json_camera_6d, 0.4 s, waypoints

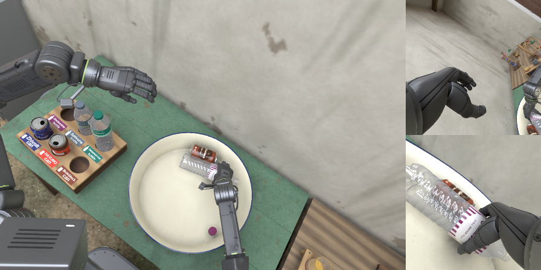R 57 160 1173, -21 27 94, 31 -89 33, 60, tips 14 2 106, 17 76 107, 3 72 105, -11 72 102, -23 73 92. L -151 -89 709, 46 33 83, -88 4 47, 45, tips 13 -11 104, 18 -68 105, 3 -68 105, -11 -69 102, -23 -70 92. Base. Camera 1119, 18 -48 -86
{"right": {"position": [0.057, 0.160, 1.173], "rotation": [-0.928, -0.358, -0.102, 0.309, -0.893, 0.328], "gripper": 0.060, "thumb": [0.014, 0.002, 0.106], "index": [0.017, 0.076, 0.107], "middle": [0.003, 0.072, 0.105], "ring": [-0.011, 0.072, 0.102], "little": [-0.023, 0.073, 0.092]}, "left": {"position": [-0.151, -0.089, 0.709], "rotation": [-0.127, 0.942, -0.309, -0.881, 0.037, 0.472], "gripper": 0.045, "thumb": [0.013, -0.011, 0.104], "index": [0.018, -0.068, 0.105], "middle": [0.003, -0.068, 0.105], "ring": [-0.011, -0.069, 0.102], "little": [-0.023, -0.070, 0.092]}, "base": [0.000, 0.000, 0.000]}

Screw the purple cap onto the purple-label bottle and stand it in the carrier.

{"right": {"position": [0.127, 0.139, 1.099], "rotation": [-0.928, -0.356, -0.108, 0.304, -0.894, 0.330], "gripper": 0.045, "thumb": [0.012, 0.022, 0.107], "index": [0.017, 0.068, 0.108], "middle": [0.004, 0.060, 0.103], "ring": [-0.011, 0.068, 0.102], "little": [-0.023, 0.073, 0.092]}, "left": {"position": [-0.115, 0.009, 0.756], "rotation": [-0.024, 0.929, -0.369, -0.939, 0.105, 0.326], "gripper": 0.045, "thumb": [0.014, -0.010, 0.104], "index": [0.018, -0.068, 0.105], "middle": [0.003, -0.068, 0.105], "ring": [-0.011, -0.069, 0.102], "little": [-0.023, -0.070, 0.092]}, "base": [0.000, 0.000, 0.000]}
